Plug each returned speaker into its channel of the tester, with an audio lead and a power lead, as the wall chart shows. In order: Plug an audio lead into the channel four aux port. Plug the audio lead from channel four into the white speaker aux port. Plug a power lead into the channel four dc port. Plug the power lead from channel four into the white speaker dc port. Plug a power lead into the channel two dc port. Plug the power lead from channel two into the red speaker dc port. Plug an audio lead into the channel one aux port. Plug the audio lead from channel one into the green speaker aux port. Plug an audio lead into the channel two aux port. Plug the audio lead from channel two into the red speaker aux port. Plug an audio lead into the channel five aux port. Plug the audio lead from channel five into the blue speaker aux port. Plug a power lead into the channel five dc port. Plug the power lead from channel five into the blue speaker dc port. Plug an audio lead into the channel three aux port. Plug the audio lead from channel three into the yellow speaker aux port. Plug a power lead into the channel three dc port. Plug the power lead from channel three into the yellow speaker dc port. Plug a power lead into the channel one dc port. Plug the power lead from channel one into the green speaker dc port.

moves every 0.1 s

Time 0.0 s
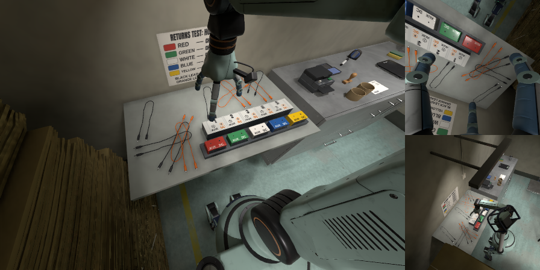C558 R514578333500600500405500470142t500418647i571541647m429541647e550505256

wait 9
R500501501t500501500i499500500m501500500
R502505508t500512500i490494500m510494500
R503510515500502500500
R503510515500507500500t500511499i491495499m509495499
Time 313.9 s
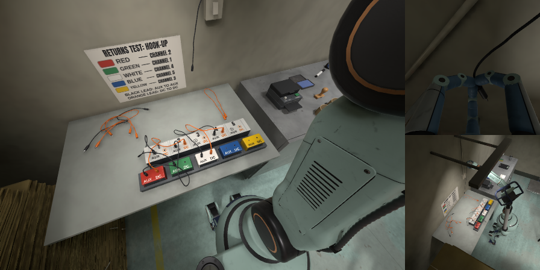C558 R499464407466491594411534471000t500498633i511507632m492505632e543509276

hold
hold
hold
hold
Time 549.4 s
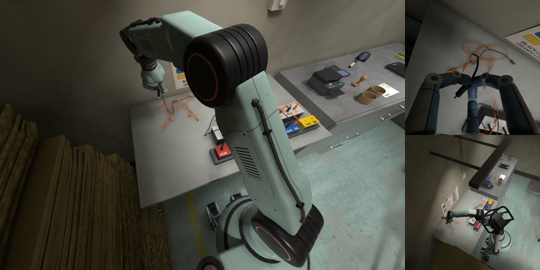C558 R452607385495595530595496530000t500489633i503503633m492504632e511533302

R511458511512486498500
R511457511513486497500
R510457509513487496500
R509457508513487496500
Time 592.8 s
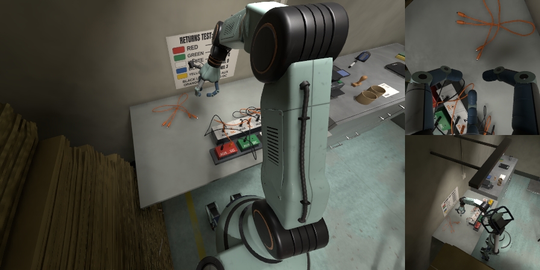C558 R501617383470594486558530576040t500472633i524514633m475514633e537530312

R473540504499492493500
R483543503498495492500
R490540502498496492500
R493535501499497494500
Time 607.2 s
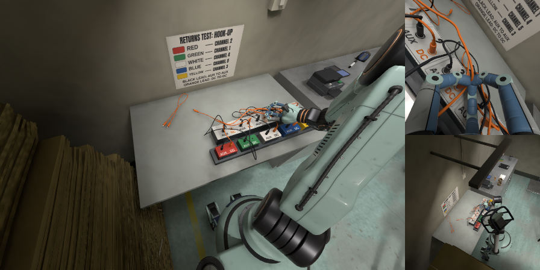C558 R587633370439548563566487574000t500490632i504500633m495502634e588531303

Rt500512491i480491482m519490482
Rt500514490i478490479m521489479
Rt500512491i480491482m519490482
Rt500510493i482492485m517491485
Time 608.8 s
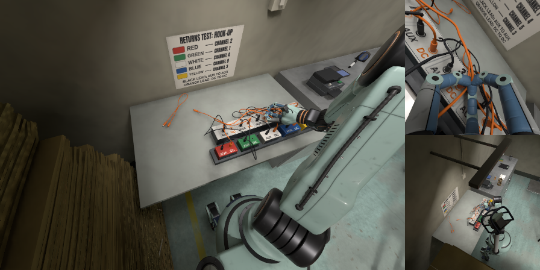C557 R587635370439548563566486574000t500491631i504500633m496502633e588531303

R500509501
R500510500
R501508500
hold
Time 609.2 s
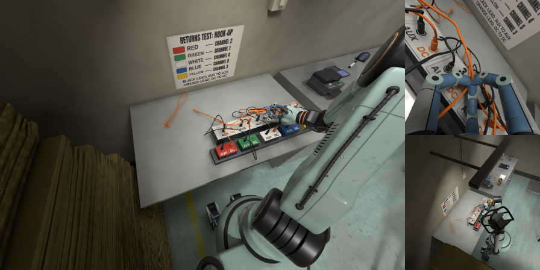C557 R587636370439548563566486574000t500491631i504500633m496502633e589532304

R501508501
hold
hold
hold
R500505501t500516487i475488473m524487473
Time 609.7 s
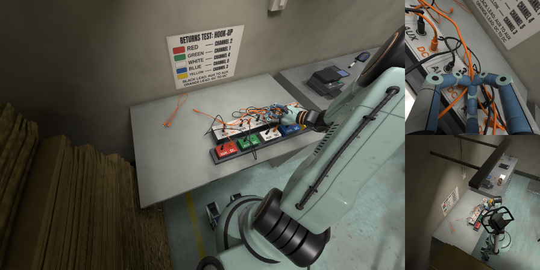C557 R587636370439548563566487574000t500491631i504500633m496502633e589532304

R500502501t500503496i491497488m508496488
R501501501t500488501i512509498m488508498
Rt500482502i520514500m480512500
Rt500480503i522515501m479513501
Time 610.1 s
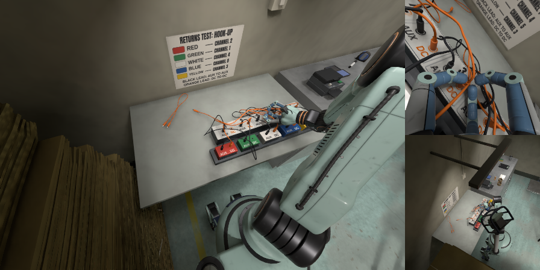C558 R587636370439548563566487574023t500478632i516509631m484509632e589532304

Rt500488501m486508501
Rt500497500i505504500m493504500
Ri500500501m496503501
Rt500502500
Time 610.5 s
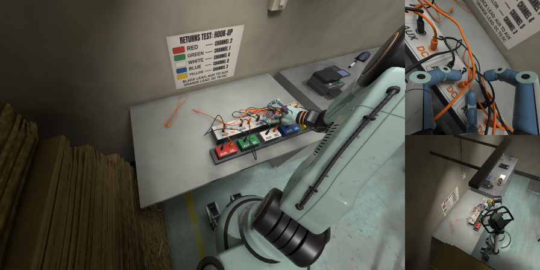C558 R587636370440548563566487574041t500471633i525515633m475513632e589532304

hold
R501499500m498503502
R504494497m499503502
R507487493m500503501
R508478490
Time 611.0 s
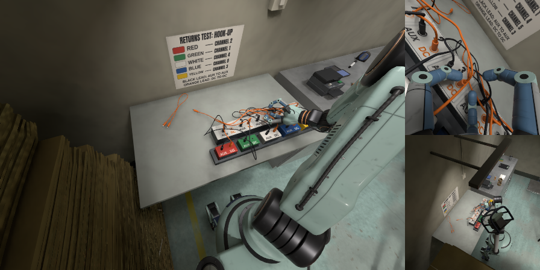C558 R589633368439548563566486574042t500472633i524514633m474516633e588530301

R508471490m501501500
R503467493501497496500m501500500
R497465497502493492500
R490467502503489490500m501499500
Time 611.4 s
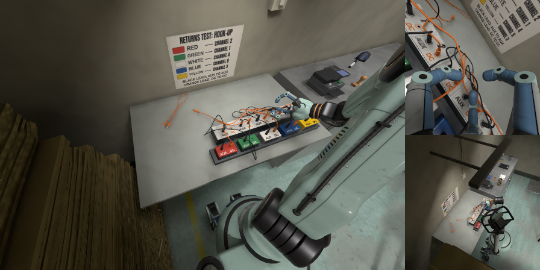C558 R590619365440551561562482576042t500472633i524514633m474516633e582522294

R484473505503487489500m501498499
R479479508503485489500
R475485509503484489500
R473489510502484490500
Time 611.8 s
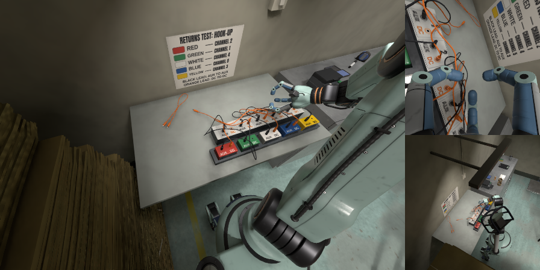C558 R581610368437559550540469586041t500472633i524514633m475514633e573518290

R472491510501484491500
R472492511502484491500
R471493510502484491500
R470494510502484491500
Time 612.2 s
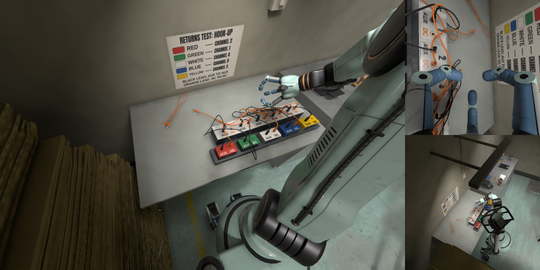C558 R569607372435567537514463592041t500472633i524514633m475514632e567517291

R470494511502484490500
R470495511503484490500
R469496510503484491500
R469497510503483492500
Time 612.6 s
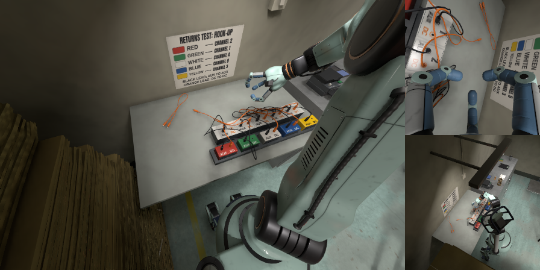C558 R556605376439575524486460591041t500472633i524514633m475514632e561517293

R469498511503484492500
R468499511503484491500
R467500511503484491500
R467500511504484491500
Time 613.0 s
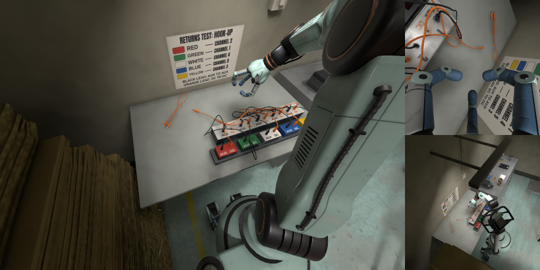C558 R544605380444582514462460583041t500472633i524514633m475514632e556518297

R467501511504484491500
R466502511504484491500
R465504511504484491500
R464506511505484491500
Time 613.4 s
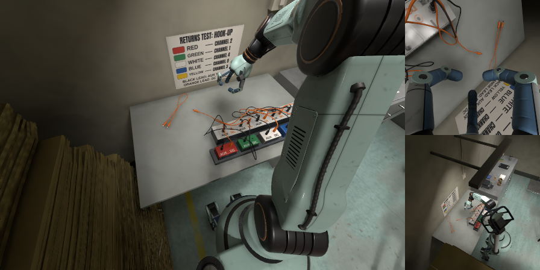C558 R528606385455589505435464567041t500472633i524514633m475514632e550521301

R464508511505484491500
R463510511505485491500
R463512511505485491500
R463515511505485491500
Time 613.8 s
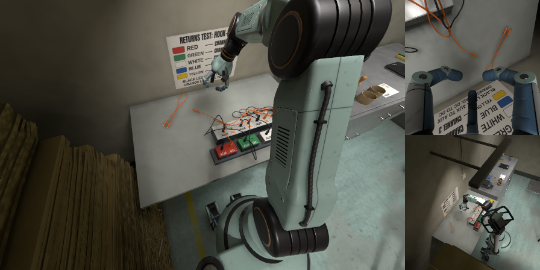C558 R515610389465594502419469550041t500472633i524514633m475514632e542526307

R464519511505485491500
R468526509504485490500
R473534508503485489500
R480541506502486488500
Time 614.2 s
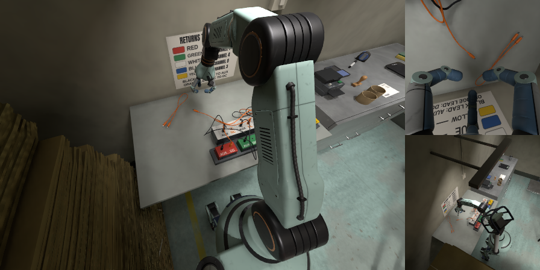C558 R499621394481598501405482525041t500472633i524514633m475514632e533534314

R486543504501488488500
R490540502501490489500
R492534502501491491500
R495529501501495494500
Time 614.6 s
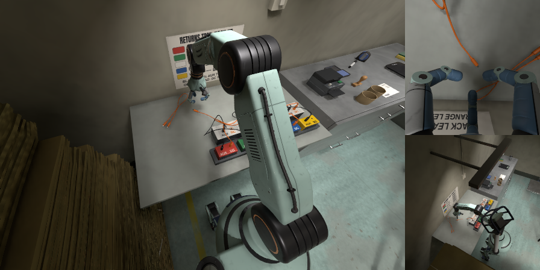C558 R495638396498600500400498509041t500472633i524514633m475514632e525544321

R498522500500498497500
R499512499
R500504500
hold
